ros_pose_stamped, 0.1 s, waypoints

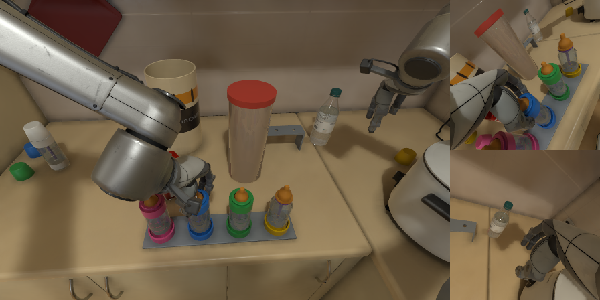R 505 -499 224, 1 0 -100, 71 -71 0, 46, tips 13 19 134, 26 82 135, 7 82 135, -11 44 71. L 428 -24 135, 0 1 -100, -80 60 0, 48, tips 13 -18 134, 26 -81 135, 7 -82 135, -11 -47 60. Base. Head -13 42. Camera 133 -20 546, 72 -17 -67, -22 -97 0
right_pose: {position: {x: 0.5051, y: -0.4994, z: 0.2240}, orientation: {x: -0.924, y: -0.382, z: -0.003, w: 0.000}}
right_gripper: {position: 0.0463}
right_thumb: {thumb_x: 0.0135, thumb_y: 0.0193, thumb_z: 0.1338}
right_index: {index_x: 0.0258, index_y: 0.0820, index_z: 0.1352}
right_middle: {middle_x: 0.0066, middle_y: 0.0816, middle_z: 0.1353}
right_ring: {ring_x: -0.0108, ring_y: 0.0438, ring_z: 0.0714}
left_pose: {position: {x: 0.4283, y: -0.0237, z: 0.1346}, orientation: {x: -0.445, y: 0.896, z: 0.003, w: 0.001}}
left_gripper: {position: 0.0476}
left_thumb: {thumb_x: 0.0132, thumb_y: -0.0176, thumb_z: 0.1337}
left_index: {index_x: 0.0262, index_y: -0.0811, index_z: 0.1349}
left_middle: {middle_x: 0.0067, middle_y: -0.0818, middle_z: 0.1346}
left_ring: {ring_x: -0.0107, ring_y: -0.0471, ring_z: 0.0599}
base: {forward: 0.0000, left: 0.0000, turn_left: 0.000}
head: {pan: -0.227, tilt: 0.734}

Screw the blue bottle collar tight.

right_pose: {position: {x: 0.5061, y: -0.5006, z: 0.2228}, orientation: {x: -0.926, y: -0.379, z: -0.002, w: 0.001}}
right_gripper: {position: 0.0459}
right_thumb: {thumb_x: 0.0137, thumb_y: 0.0192, thumb_z: 0.1338}
right_middle: {middle_x: 0.0066, middle_y: 0.0815, middle_z: 0.1346}
left_pose: {position: {x: 0.4294, y: -0.0225, z: 0.1276}, orientation: {x: -0.300, y: 0.954, z: 0.000, w: -0.001}}
left_gripper: {position: 0.0327}
left_thumb: {thumb_x: 0.0164, thumb_y: -0.0528, thumb_z: 0.1238}
left_index: {index_x: 0.0236, index_y: -0.0641, index_z: 0.1312}
left_middle: {middle_x: 0.0059, middle_y: -0.0648, middle_z: 0.1301}
left_ring: {ring_x: -0.0107, ring_y: -0.0471, ring_z: 0.0600}
base: {forward: -0.0001, left: 0.0000, turn_left: 0.001}
head: {pan: -0.225, tilt: 0.734}
